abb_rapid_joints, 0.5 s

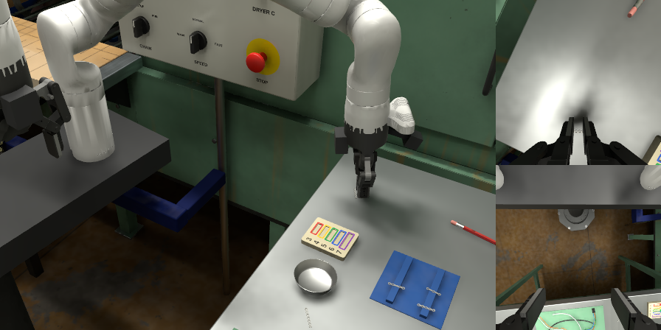R joints 49 24 1 78 0 78 132, 375 27 1037, 0 0 -100, 0 100 0, 85. L joints 2 53 39 80 -37 55 -170, 620 522 806, 8 5 -100, 56 -83 0, 13. Camera 917 -212 1443, -48 62 -62, 79 61 0
T_ROB_R: MoveAbsJ [48.8,23.6,0.6,78.3,-0.2,78.0,131.9], vmax, fine, tool0;
T_ROB_R: g_MoveTo 85.3;
T_ROB_L: MoveAbsJ [2.3,53.0,39.2,79.9,-36.8,54.6,-169.5], vmax, fine, tool0;
T_ROB_L: g_MoveTo 12.7;

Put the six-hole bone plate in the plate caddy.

T_ROB_L: MoveAbsJ [2.7,50.9,37.4,84.3,-36.1,51.8,-163.3], vmax, fine, tool0;
